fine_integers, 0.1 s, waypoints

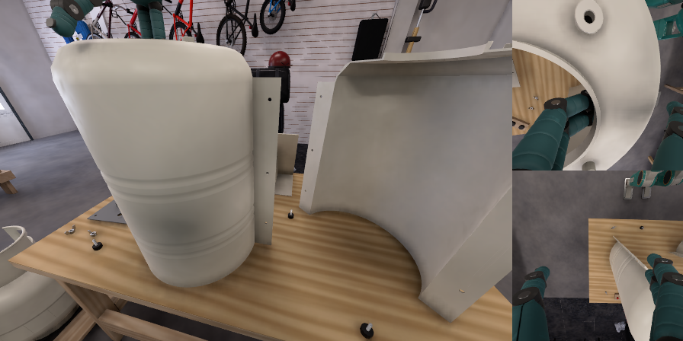R 388 -469 1141, 0 0 -100, 0 100 0, 126, tips 0 -75 146, 12 74 147, -12 74 147. L 491 241 1096, -20 2 -98, -97 10 21, 68, tips 0 96 133, 12 11 130, -12 11 130. Base. Head 8 28. Camera 199 13 1072, 87 12 -47, 14 -99 0
38782,-46869,114052,-15,31396,9,12610,0,-7490,14558,1152,7363,14674,-1152,7363,14674,49125,24112,109586,20116,-22199,-2340,6788,0,9580,13260,1151,1060,12954,-1151,1104,12982,0,0,0,1420,4886

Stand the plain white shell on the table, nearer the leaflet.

38734,-46924,114003,-6,31415,9,12610,0,-7487,14560,1151,7360,14675,-1152,7360,14675,49125,24112,113586,20193,-22131,-2297,5335,0,9569,13268,1151,1300,12694,-1151,1457,12521,15,-10,1,1450,4881
